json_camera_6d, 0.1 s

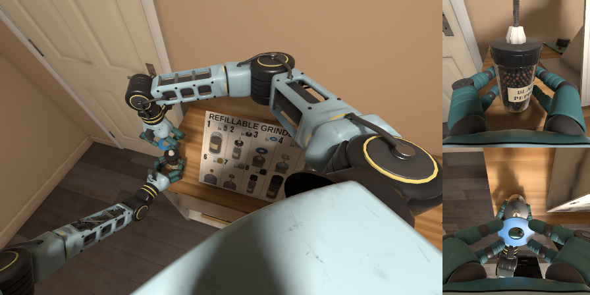R -191 -11 600, 0 55 84, 96 25 -16, 32, tips 19 -24 110, 19 24 110, -19 25 111, -19 -25 111. L -191 59 708, 44 -64 63, 90 37 -24, 49, tips 18 32 131, 19 -34 131, -19 -34 131, -19 32 131. Base. Head -35 57. Camera 1555, 0 -55 -84
{"right": {"position": [-0.191, -0.011, 0.600], "rotation": [0.295, -0.801, 0.521, 0.955, 0.247, -0.161], "gripper": 0.032, "thumb": [0.019, -0.024, 0.110], "index": [0.019, 0.024, 0.110], "middle": [-0.019, 0.025, 0.111], "ring": [-0.019, -0.025, 0.111]}, "left": {"position": [-0.191, 0.059, 0.708], "rotation": [0.079, -0.666, -0.742, 0.895, 0.375, -0.241], "gripper": 0.049, "thumb": [0.018, 0.032, 0.131], "index": [0.019, -0.034, 0.131], "middle": [-0.019, -0.034, 0.131], "ring": [-0.019, 0.032, 0.131]}, "base": [0.000, 0.000, 0.000], "head": [-0.605, 0.992]}

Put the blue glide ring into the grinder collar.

{"right": {"position": [-0.191, -0.011, 0.602], "rotation": [0.295, -0.800, 0.522, 0.955, 0.247, -0.162], "gripper": 0.017, "thumb": [0.019, -0.022, 0.109], "index": [0.019, 0.022, 0.109], "middle": [-0.019, 0.021, 0.109], "ring": [-0.019, -0.021, 0.109]}, "left": {"position": [-0.190, 0.061, 0.709], "rotation": [0.077, -0.666, -0.742, 0.895, 0.375, -0.243], "gripper": 0.034, "thumb": [0.018, 0.001, 0.121], "index": [0.020, 0.017, 0.104], "middle": [-0.018, 0.018, 0.104], "ring": [-0.018, -0.017, 0.105]}, "base": [0.000, 0.000, 0.000], "head": [-0.603, 0.991]}
